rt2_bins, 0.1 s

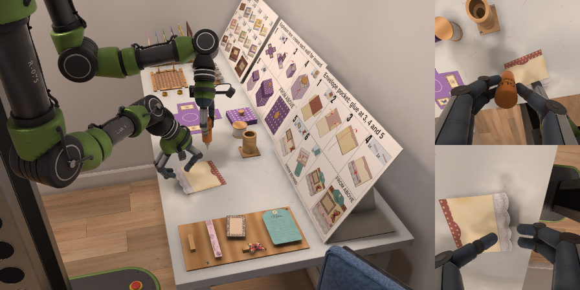R 345 55 815, 1 0 -100, -98 -18 -1, 28, tips 0 -23 129, 12 22 131, -12 22 131. L 442 127 915, 1 2 -100, -31 -95 -2, 21, tips 0 20 145, 12 -18 146, -12 -18 146. Base. Camera 258 -944 1609, 16 80 -57, 98 -21 -3

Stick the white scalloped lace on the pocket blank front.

0 128 128 128 128 128 128 197 128 128 128 128 128 128 128 128 128 128 128 128 128 128 128 242 128 128 128 128 128 128 128 128 128 128 128 128
